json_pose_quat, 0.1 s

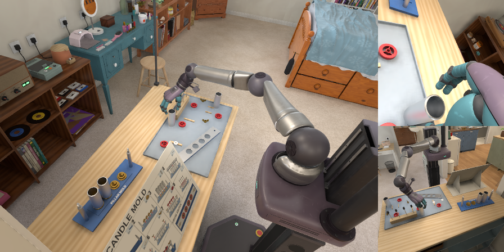R 628 -310 114, 0 1 -100, 68 73 0, 54, tips 15 12 125, 24 81 125, 7 81 125, -10 40 66, -21 39 59. Base. Camera 279 539 891, 20 -69 -70, -93 -35 8
{"arm": {"position": [0.628, -0.310, 0.114], "rotation": [0.001, -0.367, -0.930, -0.002], "gripper": 0.054, "thumb": [0.015, 0.012, 0.125], "index": [0.024, 0.081, 0.125], "middle": [0.007, 0.081, 0.125], "ring": [-0.010, 0.040, 0.066], "little": [-0.021, 0.039, 0.059]}, "base": [0.000, 0.000, 0.000]}

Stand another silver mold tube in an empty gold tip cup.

{"arm": {"position": [0.628, -0.311, 0.091], "rotation": [0.000, -0.367, -0.930, -0.002], "middle": [0.007, 0.082, 0.125], "ring": [-0.010, 0.040, 0.065], "little": [-0.022, 0.039, 0.059]}}
